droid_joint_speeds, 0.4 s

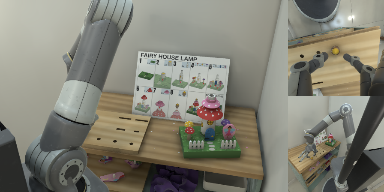R joints -5 33 56 120 -50 52 -41, 334 369 87, -2 4 -100, -35 94 5, 43, tips 0 -34 176, 30 125 157, 0 32 178, -30 125 157. Torso joints 771. Camera -173 -591 828, 57 65 -50, 75 -66 0

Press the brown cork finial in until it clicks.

[-0.13, 0.11, -0.16, 0.04, -0.12, -0.18, 0.18, 0.74, 0.000, 0.002, 0.000, 0.000, -0.002, -0.001, 0.000, -0.003, 0.000, 0.000, 0.001, -0.002, 0.000]
